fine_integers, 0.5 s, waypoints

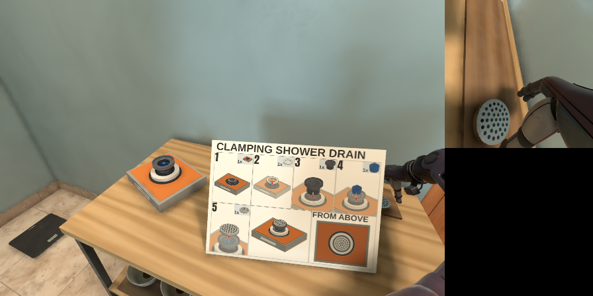R 145 -775 65, -8 -24 -97, 94 -33 0, 81, tips 13 -8 104, 20 86 105, 5 87 105, -8 34 56, -18 33 50. Base. Head -41 31. Camera 116 -63 525, 64 -56 -52, -66 -75 0
14456,-77490,6488,24271,17153,-3131,8060,1280,-787,10409,1996,8615,10512,543,8665,10495,-819,3378,5562,-1764,3274,4969,0,0,0,-7202,5488

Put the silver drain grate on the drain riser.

14530,-77546,2263,24260,17160,-3143,8060,1287,-833,10387,1993,8632,10507,535,8716,10543,-824,3340,5490,-1831,3352,4942,4,-3,0,-7208,5488
